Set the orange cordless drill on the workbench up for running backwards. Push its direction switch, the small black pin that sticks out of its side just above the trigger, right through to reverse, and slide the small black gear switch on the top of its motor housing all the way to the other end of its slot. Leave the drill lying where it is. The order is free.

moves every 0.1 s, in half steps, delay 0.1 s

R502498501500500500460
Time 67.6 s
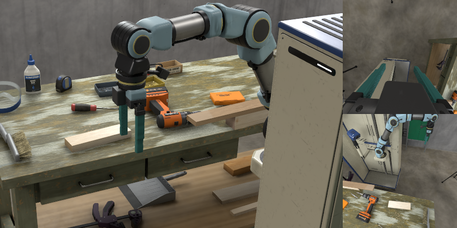C527 R480667540500600501456500590080e548611596

R502498516500502500460
R501500537500508500460
R500500563499514502500
R500500585499518502500
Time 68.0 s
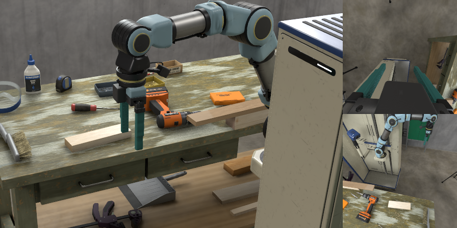C527 R480668547500600500461500592080e551609600

R502502600499520502500
R504506607501522503460
R505508610501522503460
R504510612501524503460
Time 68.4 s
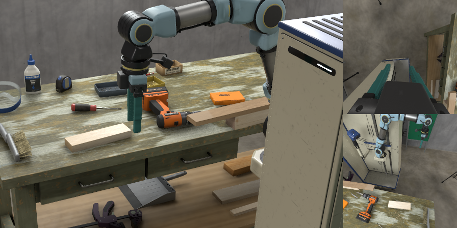C527 R480669570498600500476500597044e561603610

R505514610500524500460
R508514609500522500465
R508516609502522501500
R509518608501522503500
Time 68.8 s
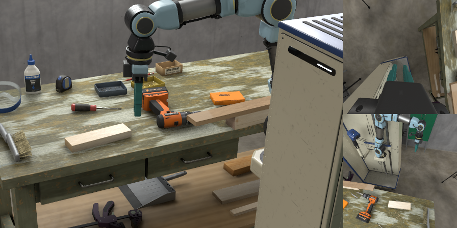C527 R481673594497600500493500600008e569601616

R509520608501522503500
R509520610501524503500
R509522608502524501500
R510524606502524501500
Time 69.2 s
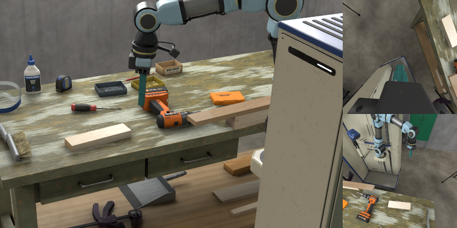C527 R483678617496600500511500599000e574600621

R511526604502522501500
R513526606502522501500
R513528608502522501500
R513530606502522504500
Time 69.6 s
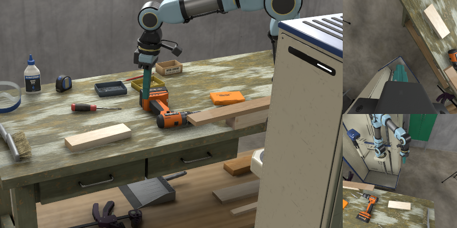C527 R486684640495600501528500596000e574599624

R514530604502524504500
R514532604502524501500
R516534605502522501500
R514534607502522501500
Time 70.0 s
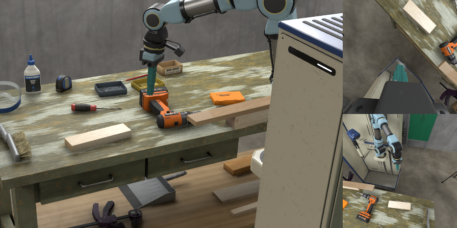C527 R489691662493600503544500590000e570600627

R515534602502524501500
R515538602503524502500
R517538603503522502500
R518540602502522501500
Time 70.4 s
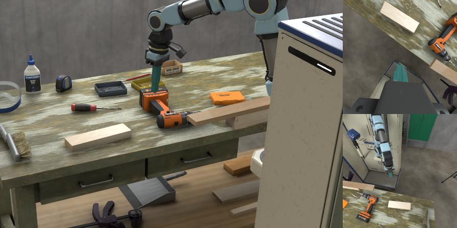C527 R492699684493600505559500581000e563603632

R518542602502522501500
R517542599502522504500
R520542598503524502500
R520544598502524501500
